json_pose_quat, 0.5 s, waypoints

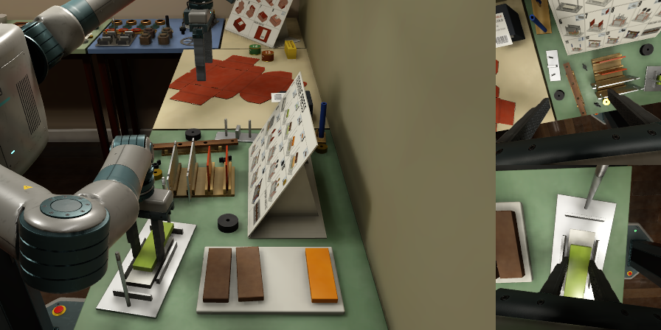R 419 -138 42, -1 -1 -100, -99 13 0, 44. L 492 348 291, 0 0 -100, 0 -100 0, 128. Base. Camera 694 -874 758, -6 84 -54, 100 6 -1
{"right": {"position": [0.419, -0.138, 0.042], "rotation": [0.004, 0.658, -0.753, 0.000], "gripper": 0.044}, "left": {"position": [0.492, 0.348, 0.291], "rotation": [0.001, 1.000, 0.000, -0.001], "gripper": 0.128}, "base": [0.000, 0.000, 0.000]}

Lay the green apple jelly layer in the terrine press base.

{"right": {"position": [0.415, -0.164, 0.041], "rotation": [0.002, 0.658, -0.753, 0.002]}, "left": {"rotation": [0.001, 1.000, 0.000, -0.004]}}
